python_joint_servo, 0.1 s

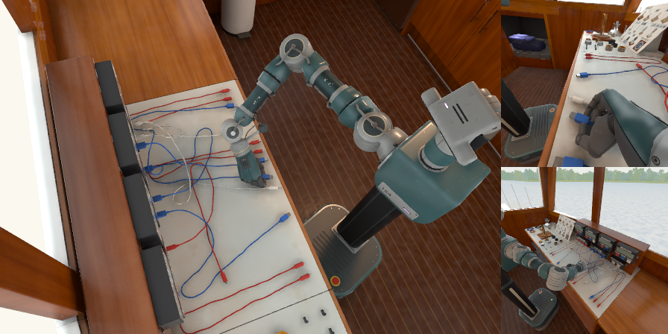R joints 67 98 -101 103 -39 64 112, 271 -342 818, -42 32 -85, 57 82 4, 4, tips 18 32 106, 18 59 108, 7 43 72, -10 40 63, -21 40 57. Torso joints 643. Base. Camera 745 -10 1985, -35 -30 -89, -76 64 8
arm.servo_j([1.174, 1.706, -1.757, 1.801, -0.680, 1.115, 1.955])
arm.gripper.move(0.004)
arm.move_thumb(0.018, 0.032, 0.106)
arm.move_index(0.018, 0.059, 0.108)
arm.move_middle(0.007, 0.043, 0.072)
arm.move_ring(-0.010, 0.040, 0.063)
arm.move_little(-0.021, 0.040, 0.057)
torso.move(0.643)
base.move(0.000, 0.000, 0.000)

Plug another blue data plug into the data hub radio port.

arm.servo_j([1.201, 1.726, -1.743, 1.816, -0.691, 1.144, 1.987])
arm.gripper.move(0.000)
arm.move_thumb(0.018, 0.036, 0.105)
arm.move_index(0.019, 0.054, 0.106)
arm.move_middle(0.007, 0.043, 0.069)
arm.move_ring(-0.010, 0.040, 0.061)
arm.move_little(-0.020, 0.040, 0.055)
torso.move(0.641)
